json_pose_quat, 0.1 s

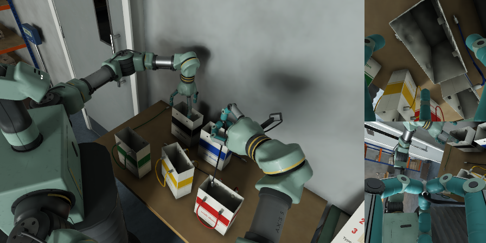R 516 -86 1373, -1 94 -34, -8 -34 -94, 6, tips 0 -12 133, 10 4 133, -9 4 133. L 585 325 1086, -1 0 -100, 92 40 -1, 121, tips 0 69 147, 59 -34 146, -59 -34 147. Base. Camera 224 -480 1801, 29 67 -68, 94 -35 6
{"right": {"position": [0.516, -0.086, 1.373], "rotation": [0.574, -0.818, 0.031, 0.026], "gripper": 0.006, "thumb": [0.000, -0.012, 0.133], "index": [0.010, 0.004, 0.133], "middle": [-0.009, 0.004, 0.133]}, "left": {"position": [0.585, 0.325, 1.086], "rotation": [0.001, -0.547, -0.837, 0.003], "gripper": 0.121, "thumb": [0.000, 0.069, 0.147], "index": [0.059, -0.034, 0.146], "middle": [-0.059, -0.034, 0.147]}, "base": [0.000, 0.000, 0.000]}

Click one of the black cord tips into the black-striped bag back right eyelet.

{"right": {"gripper": 0.009, "thumb": [0.000, 0.005, 0.119], "index": [-0.014, -0.008, 0.110], "middle": [0.015, -0.008, 0.110]}, "left": {"position": [0.587, 0.320, 1.062], "rotation": [0.002, -0.549, -0.836, 0.003], "gripper": 0.122, "index": [0.059, -0.035, 0.146], "middle": [-0.060, -0.035, 0.146]}}
